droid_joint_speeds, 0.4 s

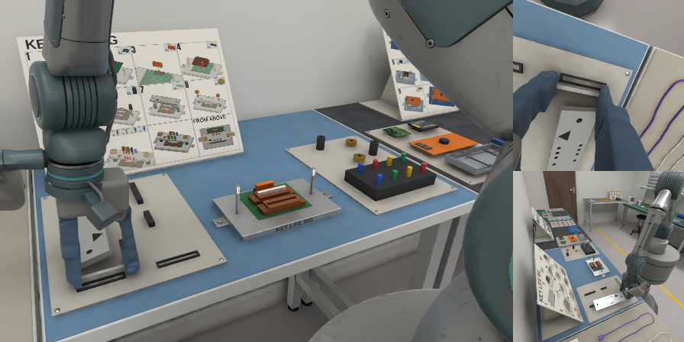R joints -47 38 117 18 22 10, 345 378 16, -4 12 -99, -35 93 13, 57. Torso joints 172. Base. Camera -105 198 396, 88 -11 -45, -12 -99 2

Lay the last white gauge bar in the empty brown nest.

[0.11, -0.19, 0.07, -0.08, 0.13, -0.03, 0.42, 0.000, 0.000, 0.000, 0.000]
